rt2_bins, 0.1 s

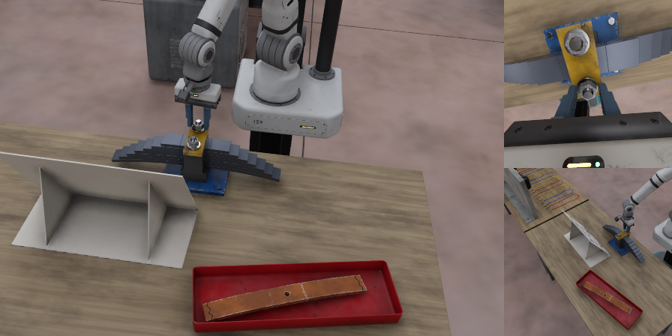R 377 -192 157, -1 0 -100, -13 -99 0, 34. Base. Camera 1531 17 1059, -74 -4 -67, -10 99 6

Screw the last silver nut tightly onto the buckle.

0 128 128 128 128 128 171 176 128 128 128
